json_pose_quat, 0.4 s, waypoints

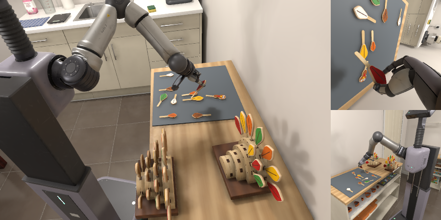R 344 -531 128, 13 -70 -70, 87 42 -26, 19, tips 14 18 104, 13 61 105, 6 38 53, -9 36 47. Base. Camera -463 -629 712, 70 25 -67, 24 -97 -11
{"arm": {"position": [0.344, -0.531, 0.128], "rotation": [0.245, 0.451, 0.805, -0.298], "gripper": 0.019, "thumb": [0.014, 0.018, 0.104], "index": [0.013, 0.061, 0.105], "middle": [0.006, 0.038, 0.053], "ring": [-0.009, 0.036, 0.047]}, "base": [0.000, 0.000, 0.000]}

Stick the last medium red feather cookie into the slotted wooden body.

{"arm": {"position": [0.198, -0.589, 0.160], "rotation": [0.368, 0.318, 0.747, -0.453], "gripper": 0.004, "thumb": [0.015, 0.029, 0.102], "index": [0.014, 0.050, 0.103]}}
